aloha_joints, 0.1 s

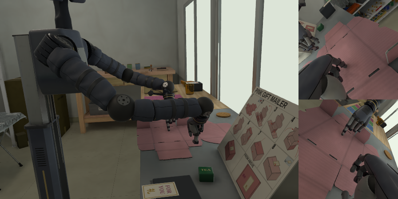R joints 48 24 -46 55 88 -76 -81, 586 -146 26, 0 9 -100, -3 100 9, 29, tips 16 16 107, 16 77 107, 6 43 74, -10 40 66, -22 39 60. L joints 50 35 -69 81 92 -60 -62, 506 100 14, 1 -1 -100, 5 100 -1, 67, tips 15 9 124, 15 -101 125, 6 -43 74, -10 -41 66, -21 -39 59. Torso joints 740. Base. Camera 380 -1100 442, 3 97 -22, 100 -4 -6
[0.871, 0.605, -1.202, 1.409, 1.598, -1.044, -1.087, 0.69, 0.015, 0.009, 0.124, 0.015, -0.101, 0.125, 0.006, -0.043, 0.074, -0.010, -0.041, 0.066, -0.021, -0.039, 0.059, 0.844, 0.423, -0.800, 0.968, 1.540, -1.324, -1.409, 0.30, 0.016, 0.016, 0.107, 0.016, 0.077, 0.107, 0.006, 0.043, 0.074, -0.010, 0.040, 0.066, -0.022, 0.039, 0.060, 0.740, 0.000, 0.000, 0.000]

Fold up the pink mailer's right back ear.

[0.860, 0.592, -1.209, 1.379, 1.594, -1.039, -1.105, 0.54, 0.015, 0.002, 0.126, 0.016, -0.095, 0.126, 0.006, -0.043, 0.074, -0.010, -0.041, 0.066, -0.021, -0.039, 0.059, 0.855, 0.410, -0.801, 0.935, 1.540, -1.326, -1.426, 0.31, 0.016, 0.016, 0.107, 0.016, 0.078, 0.107, 0.006, 0.043, 0.073, -0.010, 0.040, 0.066, -0.022, 0.039, 0.059, 0.739, 0.000, 0.000, 0.000]
